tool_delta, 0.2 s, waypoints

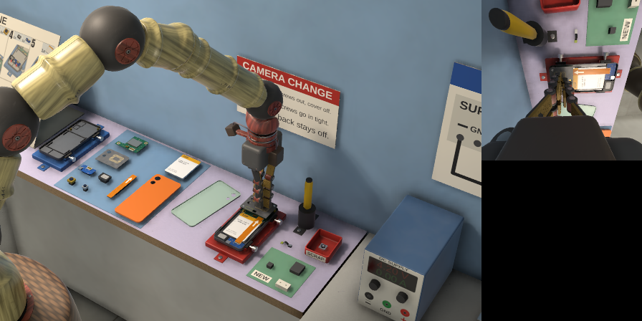R 47 1219 1383, 0 100 0, -56 0 -83, 0. Camera 1280, 0 62 78, 100 0 0

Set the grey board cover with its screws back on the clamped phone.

R500500502
